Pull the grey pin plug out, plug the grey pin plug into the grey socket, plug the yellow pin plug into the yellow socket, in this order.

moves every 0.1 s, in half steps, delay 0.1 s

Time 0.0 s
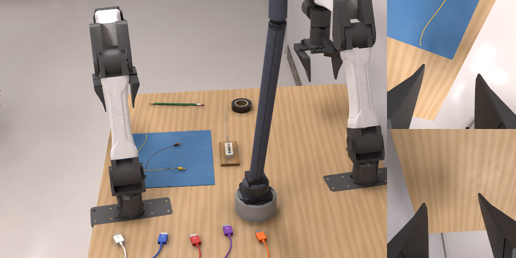C531 R583718670500600501401500485075 L436722648500600501401500485075

hold
L507500496500502500500
L520502489500506500493
L539504483500514500500
L562506478500522500493
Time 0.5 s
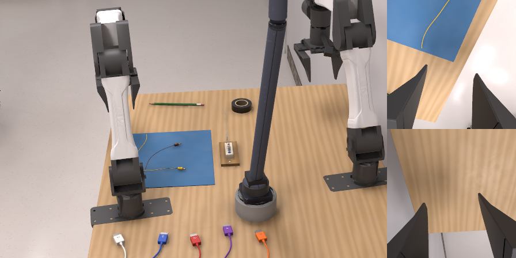C531 R583718670500600501401500485075 L439722647500600501401501487068

L585508470500530500500
L599510462501536502493
L604510458501540502500
L602510458501540502493
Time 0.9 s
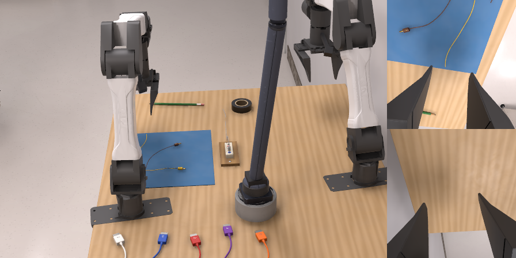C531 R583718670500600501401500485075 L455724640500600501400500507054

L606510457500540500500
L610508456500540500493
L614510455501540502500
L610512456501538502493
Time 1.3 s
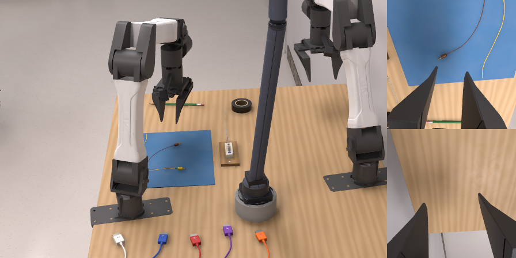C531 R583718670500600501401500485075 L476725632501600500406501533040

L612512457501540502500
L612512457499540503494
L607512459499538503500
L595510461501534502500
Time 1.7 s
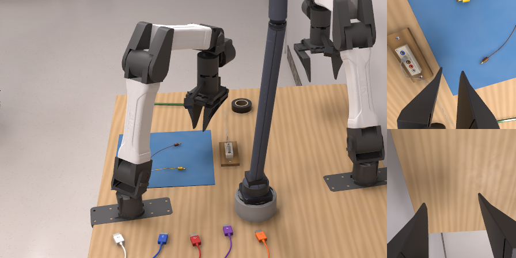C531 R583718670500600501401500485075 L497728624501600500417500556027

L574508468500526500500
L551504477500520500500
L527502487
hold
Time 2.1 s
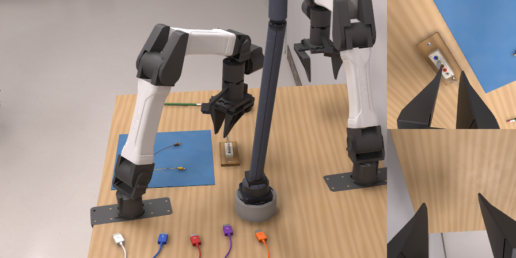C531 R583718670500600501401500485075 L510729618500600500428500569027

hold
hold
L508512498499504498500
L516524497500506494496
L519540500499506492500
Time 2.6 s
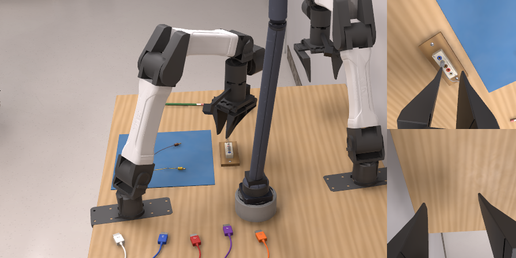C531 R583718670500600501401500485075 L512729617501600500429501570027

L517552501500504494500
L511548501501504496500
L504534501
L502520499
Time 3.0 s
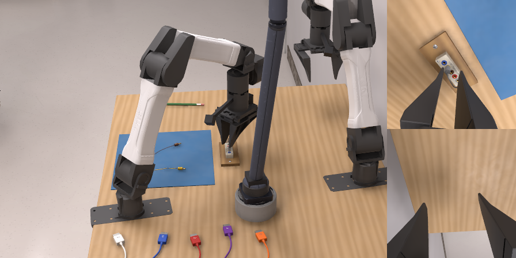C531 R583718670500600501401500485075 L515738617505600500431503572023

L502510499500500500497
hold
hold
hold
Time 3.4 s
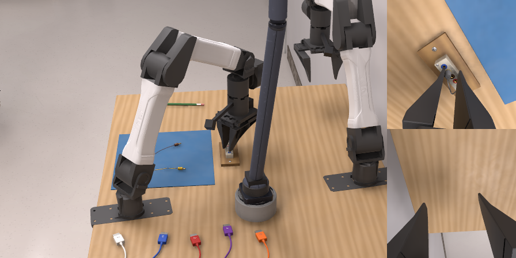C531 R583718670500600501401500485075 L515740618506600501431503573020

hold
L503500497
L505500496
L505498496
L505498496
hold
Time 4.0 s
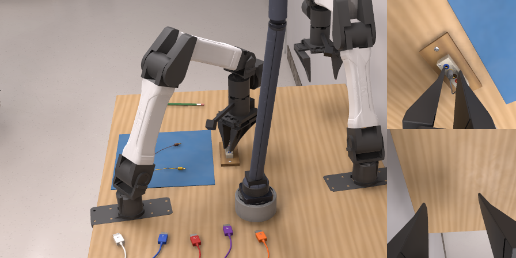C531 R583718670500600501401500485075 L515740617506600501431503573020

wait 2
L502498499498500501480
hold
L501500497500500500500
hold
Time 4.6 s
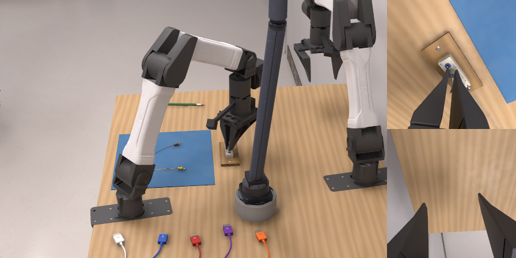C531 R583718670500600501401500485075 L516740617505600500432504573007

hold
hold
L499492498
L499484498
L503474501
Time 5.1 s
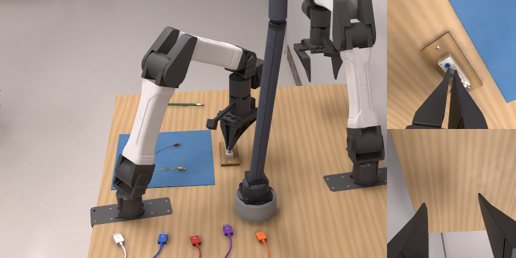C531 R583718670500600501401500485075 L516739617505600501432503573007

L502470506
L501478516
L499492528
L498500534
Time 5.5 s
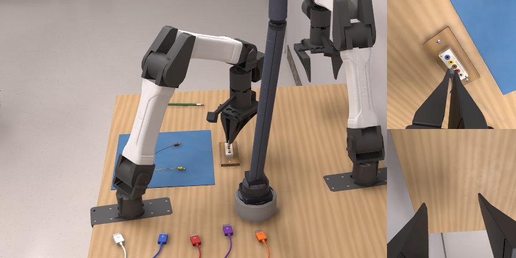C531 R583718670500600501401500485075 L516735619506600501431503573007

L500504534
L501506523
L502510512
L501506502500500500500
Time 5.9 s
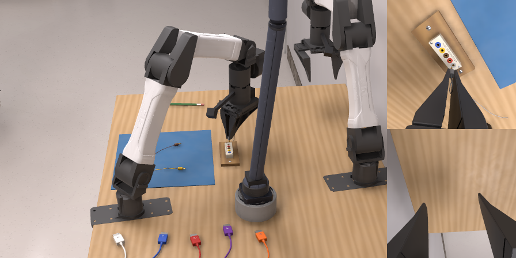C531 R583718670500600501401500485075 L516736625506600501431503573007

hold
L500502500
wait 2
L499500503
L497502503
hold
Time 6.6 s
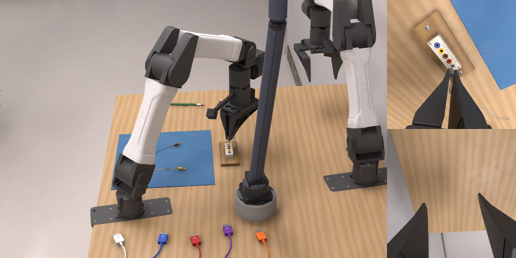C531 R583718670500600501401500485075 L516736625505600501431503573007

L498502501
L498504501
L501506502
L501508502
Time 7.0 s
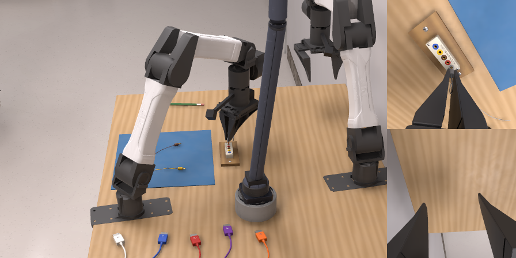C531 R583718670500600501401500485075 L515737625505600501431503573007

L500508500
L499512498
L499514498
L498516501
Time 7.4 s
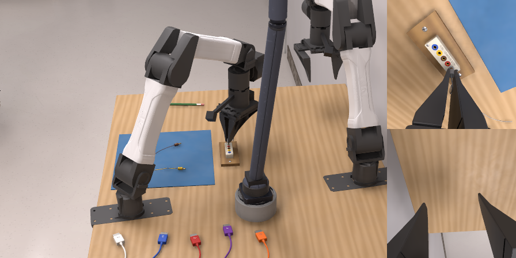C531 R583718670500600501401500485075 L515738625506600501431503573007

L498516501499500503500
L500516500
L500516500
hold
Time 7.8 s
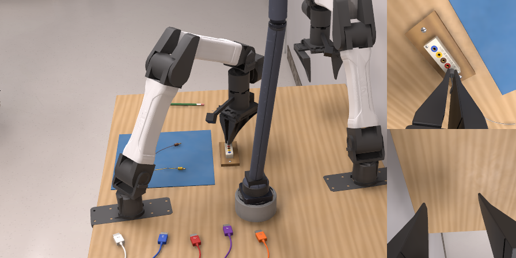C531 R583718670500600501401500485075 L515740625505600500432503573007

L499514503
hold
hold
L500508500
L500504500
L498500501
L498496501500500500514
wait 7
L500484500
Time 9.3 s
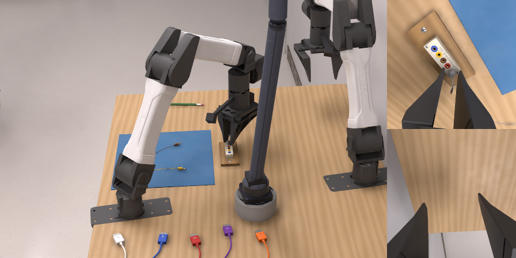C531 R583718670500600501401500485075 L515740625505600501432503573021

L499468498502500499503
L495448497501502497503
L486438496503508495503
L474456490506518487500
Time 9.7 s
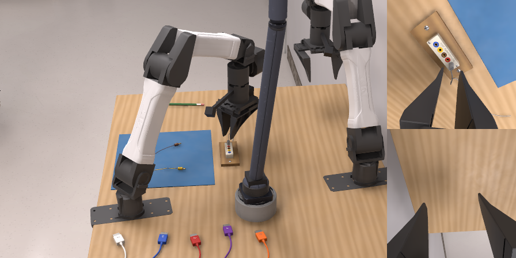C531 R583718670500600501401500485075 L515733625506600501432503573024

L461484483508526480500
L455504479510532478500
L455508479511534475500
L453510479511534475500
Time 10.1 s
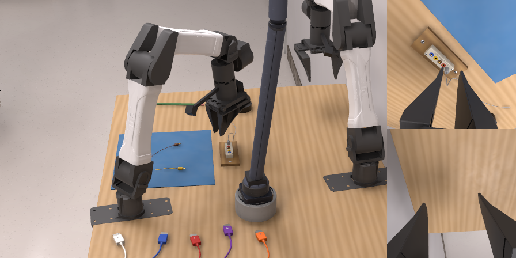C531 R583718670500600501401500485075 L508730622519598504446506584024

L455510479511534475500
L453510479511534475500
L453510479511534475500
L453510479510534474500
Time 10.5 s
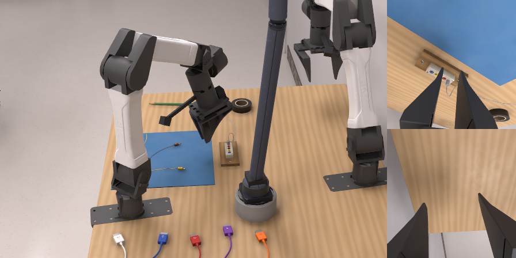C531 R583718670500600501401500485075 L499731618535593505467507594024

L451510478510534474500
L452510476510534474500
L452510474511534475500
L454510475511534475500
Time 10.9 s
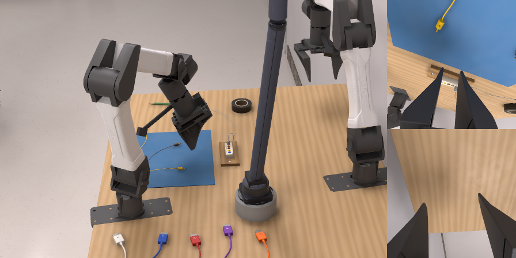C531 R583718670500600501401500485075 L489733614551586501490505599024

L452508476511534475500
L455506477511532475500
L462504479510528480500
L472504484508520485500
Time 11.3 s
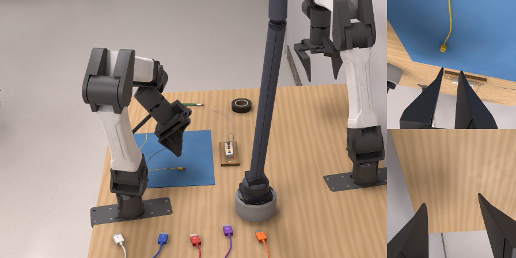C531 R583718670500600501401500485075 L480735610563577495511498599024

L480502490505514488500
hold
hold
hold
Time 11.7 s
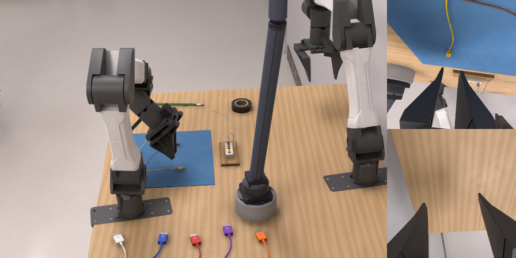C531 R583718670500600501401500485075 L477735608568573491519494598024

L504508494500500494500
L509518489500500487500
L514532485499500484500
L515538487499500484497
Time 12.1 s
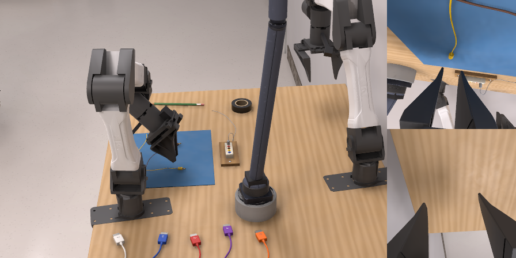C531 R583718670500600501401500485075 L478737606571570491519493598024

L512534492
L510526497
L504514501
hold
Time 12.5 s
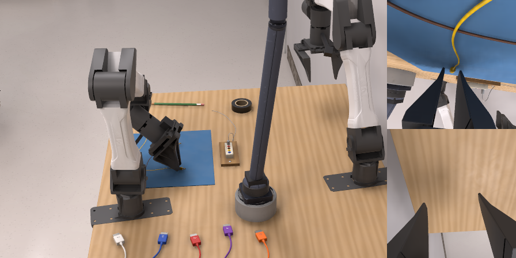C531 R583718670500600501401500485075 L480744605575566491518493598021

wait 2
L501502502
hold
L501504502
hold
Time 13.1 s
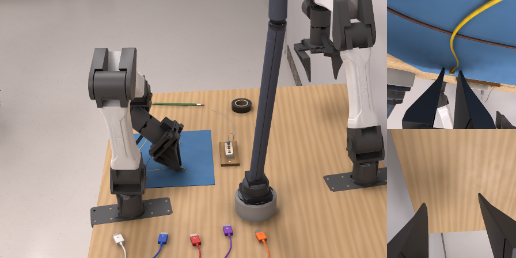C531 R583718670500600501401500485075 L480744605575566491518493598020

L501504502502500499480
hold
hold
hold
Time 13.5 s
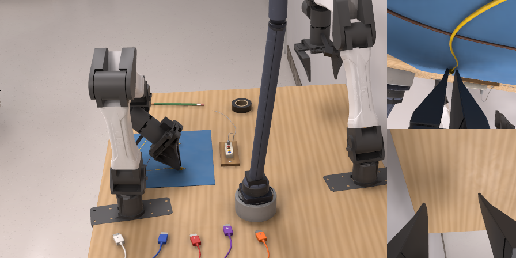C531 R583718670500600501401500485075 L480744605576565491517493598006

L498504501
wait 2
L498490501
L498478501
L496468501
L496468501
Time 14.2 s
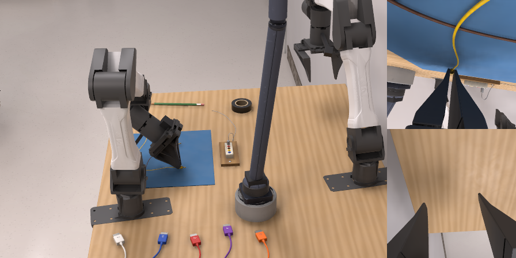C531 R583718670500600501401500485075 L480742605576565491517493598006

L498478501
L498490501
hold
hold
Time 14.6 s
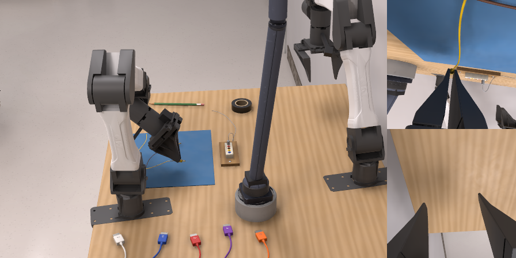C531 R583718670500600501401500485075 L480737605576565491518492598006

L503500501502502506500
L507500502503504510500
L514498504507506517500
L518498505512506523500
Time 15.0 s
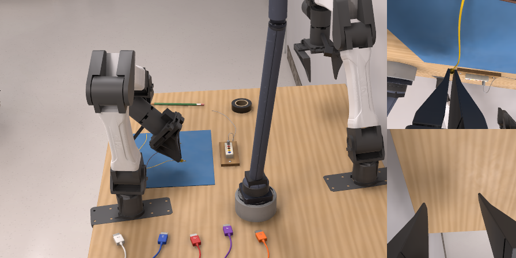C531 R583718670500600501401500485075 L481737606573568491520492598006

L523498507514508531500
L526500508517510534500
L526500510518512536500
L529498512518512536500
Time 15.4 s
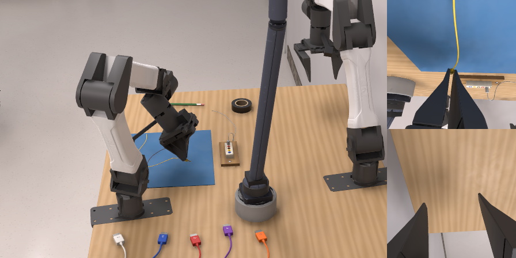C531 R583718670500600501401500485075 L485737607557582495528487595006

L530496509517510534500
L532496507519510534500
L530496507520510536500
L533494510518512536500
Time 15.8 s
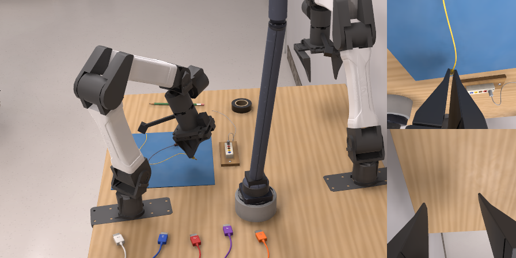C531 R583718670500600501401500485075 L491736608537593502538483591006

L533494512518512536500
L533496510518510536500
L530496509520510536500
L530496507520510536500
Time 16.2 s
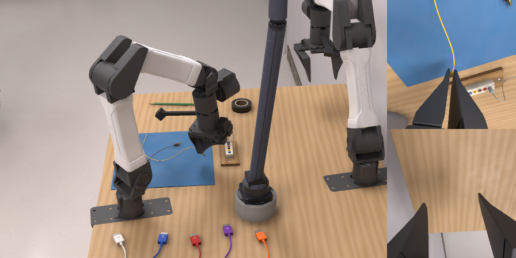C531 R583718670500600501401500485075 L497736610515598511549483586006

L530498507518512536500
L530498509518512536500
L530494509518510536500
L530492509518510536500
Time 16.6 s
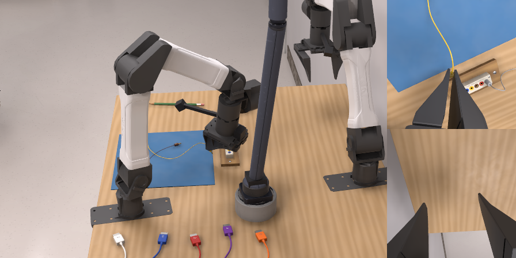C531 R583718670500600501401500485075 L503735612493597523559485579006

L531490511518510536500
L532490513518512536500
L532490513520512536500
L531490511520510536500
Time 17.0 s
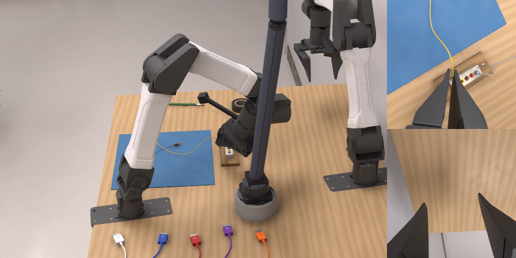C531 R583718670500600501401500485075 L510733614471588537568492572006

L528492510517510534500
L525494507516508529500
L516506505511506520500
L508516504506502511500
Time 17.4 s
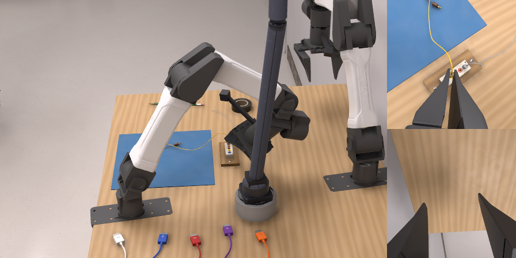C531 R583718670500600501401500485075 L514732615459578547573498568006

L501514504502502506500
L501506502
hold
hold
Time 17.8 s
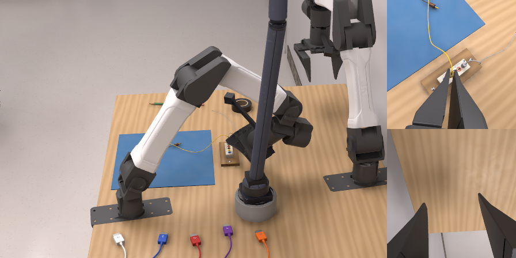C531 R583718670500600501401500485075 L515734615456576548574499567006

L501506502500500500500
L501510504497500499500
L503512503
L503510503
L501506502498500501500
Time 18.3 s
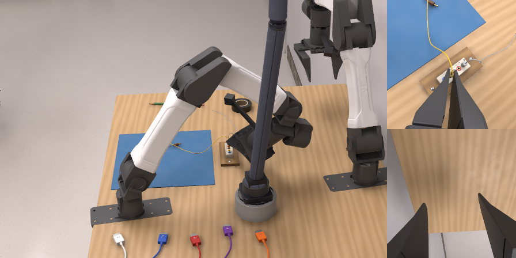C531 R583718670500600501401500485075 L515736616457577548574500567006

hold
hold
L500502500
L501504502
L498506501
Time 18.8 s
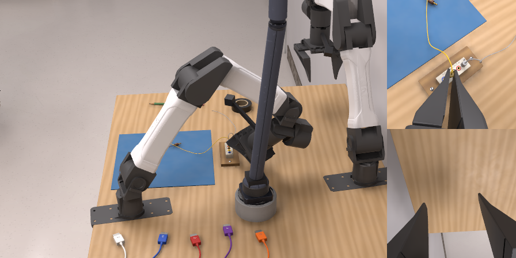C531 R583718670500600501401500485075 L515736616457577547574500568006

L498506501
L498508501
L500508500
L500508500
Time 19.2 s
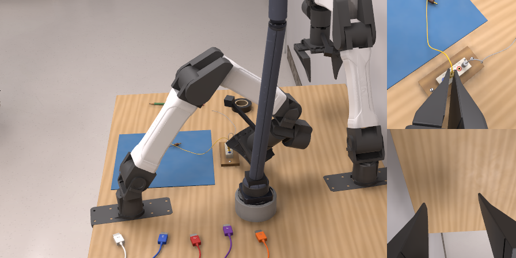C531 R583718670500600501401500485075 L514737616457577547574500568006

L500510500
L501514497497500499500
L503520497494498496500
L504524494492498494500
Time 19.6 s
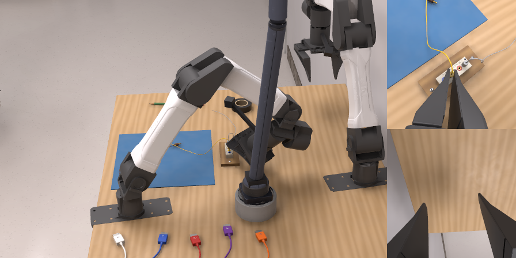C531 R583718670500600501401500485075 L515738616457577547574500567006

L506530492491496492500
L508534491489496491500
L511536488488494489500
L511534488488494489500
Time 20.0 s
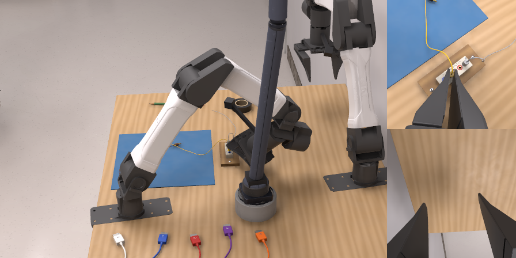C531 R583718670500600501401500485075 L515739616457577547574501567006

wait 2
L508518491491496492500
L505508496494498496500
L504500499497500499500
L500494500500500500510
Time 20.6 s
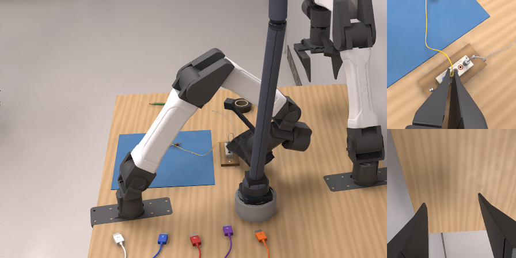C531 R583718670500600501401500485075 L515739616457578546574501567006

L500494500501502502509
hold
L501496502
hold
L506494494
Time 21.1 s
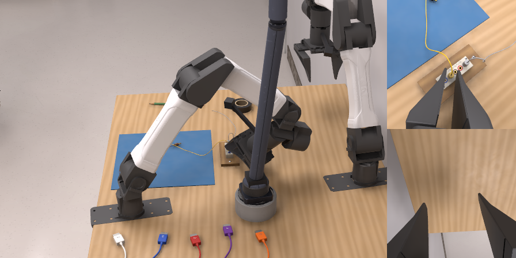C531 R583718670500600501401500485075 L515739616457577547574502567015

L512490486500500500503
L520480477497498497500
L524472471491498492509
L522464476485500486500
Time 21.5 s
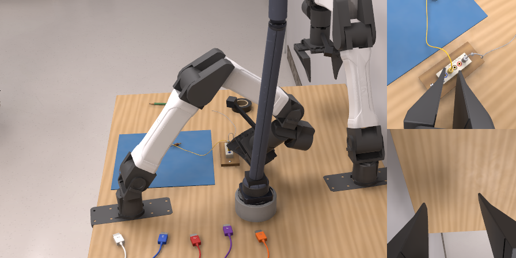C531 R583718670500600501401500485075 L517737614458578546574501567018

L515458482479500480507
L512456486476500478500
L511458488476500478503
L508468491480500483500
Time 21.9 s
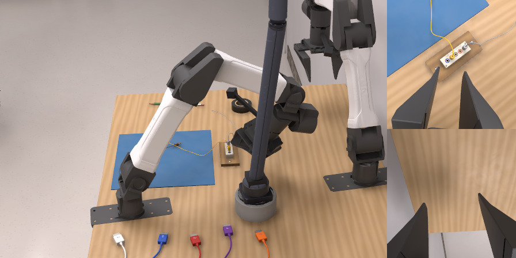C531 R583718670500600501401500485075 L520729610467587536574501567034

L506478494486500488500
hold
L501494497
hold
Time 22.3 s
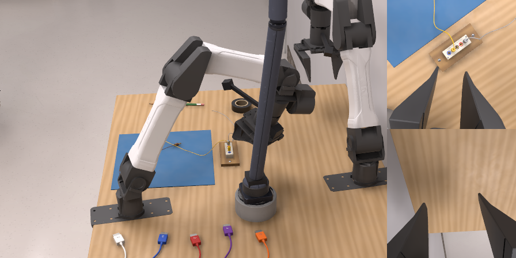C531 R583718670500600501401500485075 L522725609475593527574501567037

hold
hold
hold
hold
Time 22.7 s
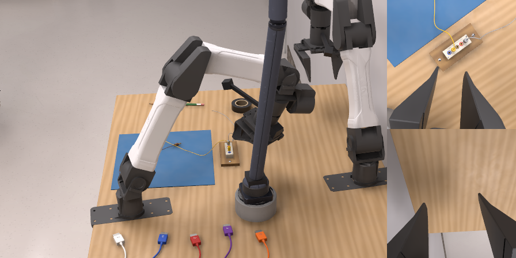C531 R583718670500600501401500485075 L522725609474593527574501567037

hold
hold
hold
